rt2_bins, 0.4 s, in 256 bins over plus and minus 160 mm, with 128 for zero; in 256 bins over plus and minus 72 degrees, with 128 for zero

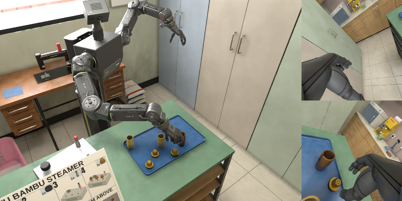R 678 -302 107, -1 1 -100, 98 18 -1, 46, tips 13 10 105, 20 69 105, 5 69 105, -8 34 55, -18 33 49. L 414 391 295, 0 0 -100, -100 0 0, 81, tips 13 10 103, 18 -89 104, 3 -90 105, -11 -90 102, -24 -88 86. Base. Camera 915 -991 929, -36 70 -62, 89 45 -2

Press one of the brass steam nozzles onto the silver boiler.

0 129 128 127 128 128 128 109 128 128 128 128 128 128 128 128 128 128 128 128 128 128 128 128 128 128 128 128 128 0 128 128 128 128 128 128 128 128 128 128 128 128 128 128 128 128 128 128
